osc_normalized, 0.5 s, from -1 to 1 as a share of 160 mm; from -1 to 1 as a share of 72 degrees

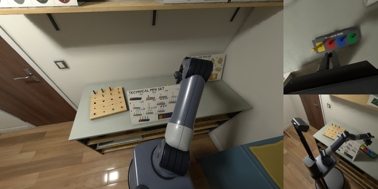R 612 -297 1007, 16 -2 -99, -10 -100 0, 12. Base. Head -9 49. Camera 18 140 1598, 64 -11 -76, -16 -99 0

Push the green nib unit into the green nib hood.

[0.045, -0.651, -0.158, 0.004, 0.002, -0.007, 0.99, 0.000, 0.000, 0.000, 0.000, 0.000]
